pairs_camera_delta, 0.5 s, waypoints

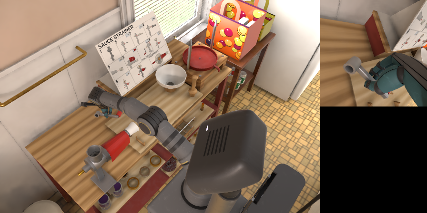R -261 41 1356, -1 80 60, 17 -58 79, 5, tips 13 29 104, 18 47 105, 3 48 105. Base. Camera 1220, 1 -63 -78

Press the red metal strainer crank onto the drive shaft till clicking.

position x=-50 y=+45 z=-88 rotation rx=-9.8 ry=-26.9 rz=-28.6 grip=-5 thumb thumb_x=+1 thumb_y=+14 thumb_z=-5 index index_x=-1 index_y=-10 index_z=-4 middle middle_x=+0 middle_y=-5 middle_z=-3 | base forward=+0 left=+0 turn_left=+0.0
